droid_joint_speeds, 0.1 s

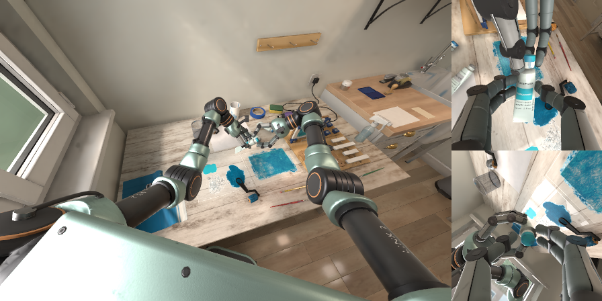R joints 55 -5 39 47 -101 120, 623 -9 201, -19 74 -65, -40 -66 -64, 30, tips 0 -24 145, 12 22 146, -12 24 146. L joints 40 -7 67 36 -100 24, 611 26 176, 0 -66 -75, -98 -15 13, 24, tips 0 19 145, 12 -21 145, -12 -23 146. Torso joints 751. Base. Head 14 52. Camera 128 18 726, 60 15 -79, 24 -97 0

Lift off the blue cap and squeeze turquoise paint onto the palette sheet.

[-0.10, 0.00, 0.20, -0.04, -0.02, -2.03, 0.76, 0.000, 0.000, 0.000, 0.000, 0.000, 0.000, 0.000, 0.000, 0.000, 0.00, 0.00, 0.01, 0.00, 0.00, 0.00, 0.92, 0.000, 0.000, 0.000, 0.000, 0.000, 0.000, 0.000, 0.000, 0.000, 0.000, 0.000, 0.000, 0.00, 0.00, 0.00]
